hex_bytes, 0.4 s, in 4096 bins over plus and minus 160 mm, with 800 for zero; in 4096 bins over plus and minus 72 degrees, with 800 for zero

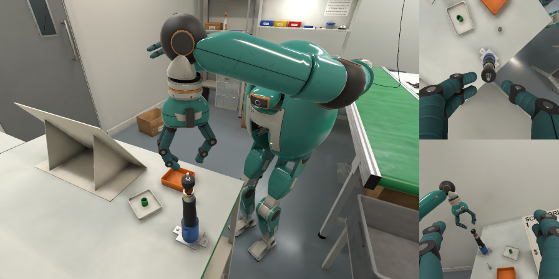R -125 95 717, -27 12 -95, -91 29 30, 126, tips 0 -75 146, 12 74 147, -12 74 147. L -42 271 350, -2 100 2, 96 1 28, 36, tips 0 27 145, 12 -26 146, -12 -26 147. Base. Camera 551, 1 53 85, 100 -2 0

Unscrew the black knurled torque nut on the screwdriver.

8008008008008008000008008008008008008008008008007EE7FF81B7F87F5837B80800800800800800800800800800800800800
